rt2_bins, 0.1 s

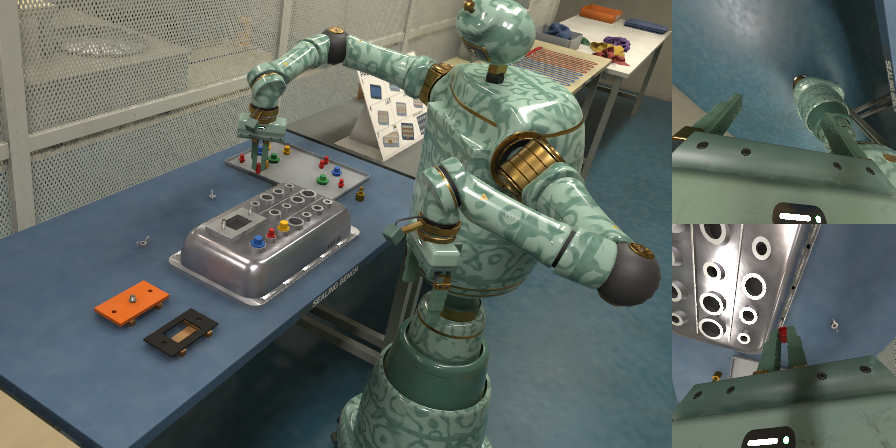R 494 -238 155, -1 -1 -100, 98 -20 -1, 11. L 294 383 211, 0 0 -100, 0 -100 0, 110. Base. Camera 729 1237 839, -26 -84 -48, -97 21 15

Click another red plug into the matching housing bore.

0 130 147 129 128 128 128 254 128 128 128 128 128 128 0 128 128 128
